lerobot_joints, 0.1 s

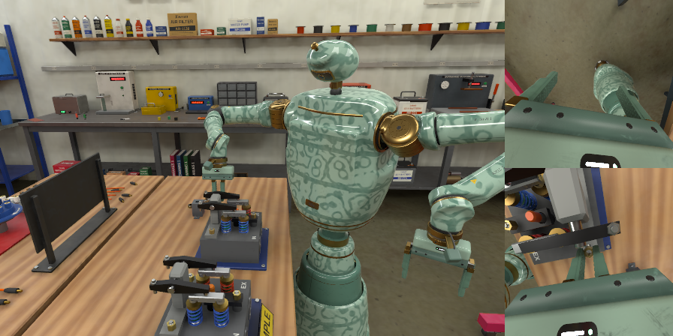R joints 83 73 -91 133 -130 84 -7, 370 -264 161, 15 15 -98, 71 -71 0, 16. L joints 41 111 -70 139 94 -64 70, 223 431 136, 0 0 -100, 30 -95 1, 110. Torso joints 358. Base. Camera 946 608 661, -61 -71 -35, -76 65 -1
{"right_j1.pos": 82.6, "right_j2.pos": 72.6, "right_j3.pos": -91.4, "right_j4.pos": 132.5, "right_j5.pos": -130.1, "right_j6.pos": 83.7, "right_j7.pos": -7.3, "right_grip.pos": 15, "left_j1.pos": 40.6, "left_j2.pos": 111.2, "left_j3.pos": -70.0, "left_j4.pos": 138.6, "left_j5.pos": 93.6, "left_j6.pos": -64.3, "left_j7.pos": 69.9, "left_grip.pos": 100, "t1.pos": 357.7, "forward.pos": 0.0, "left.pos": 0.0, "turn_left.pos": 0.0}

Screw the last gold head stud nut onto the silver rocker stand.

{"right_j1.pos": 82.0, "right_j2.pos": 72.3, "right_j3.pos": -91.6, "right_j4.pos": 132.2, "right_j5.pos": -130.6, "right_j6.pos": 82.9, "right_j7.pos": -6.8, "right_grip.pos": 0, "left_j1.pos": 40.6, "left_j2.pos": 111.2, "left_j3.pos": -70.1, "left_j4.pos": 138.5, "left_j5.pos": 93.6, "left_j6.pos": -64.2, "left_j7.pos": 69.9, "left_grip.pos": 100, "t1.pos": 357.7, "forward.pos": 0.0, "left.pos": 0.0, "turn_left.pos": 0.0}
